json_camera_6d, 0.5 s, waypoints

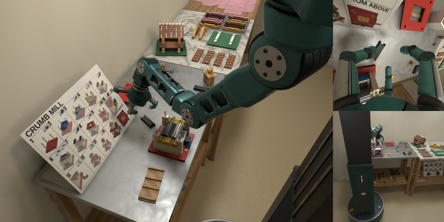R -107 -26 1086, 2 34 94, 65 -72 25, 64, tips 0 -40 152, 35 20 153, -35 20 152. Base. Camera 1700, 0 -72 -69
{"arm": {"position": [-0.107, -0.026, 1.086], "rotation": [-0.762, -0.605, 0.234, 0.648, -0.720, 0.248], "gripper": 0.064, "thumb": [0.000, -0.040, 0.152], "index": [0.035, 0.020, 0.153], "middle": [-0.035, 0.020, 0.152]}, "base": [0.000, 0.000, 0.000]}

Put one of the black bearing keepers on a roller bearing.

{"arm": {"position": [-0.101, -0.004, 1.085], "rotation": [-0.344, -0.770, 0.538, 0.934, -0.338, 0.114], "gripper": 0.064, "thumb": [0.000, -0.040, 0.152], "index": [0.035, 0.020, 0.153], "middle": [-0.035, 0.020, 0.153]}, "base": [0.000, 0.000, 0.000]}
